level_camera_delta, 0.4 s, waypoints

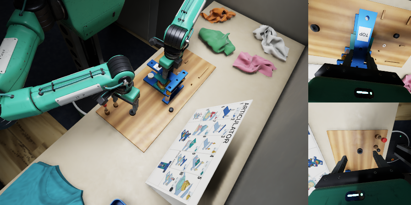R -68 661 362, 0 100 0, -87 0 49, 83. L 113 670 536, 0 100 0, 63 -1 78, 39. Base. Camera 1612, 6 87 49, 100 -7 0

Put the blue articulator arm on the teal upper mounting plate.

R500500501 L500510500499500500490 B500500500
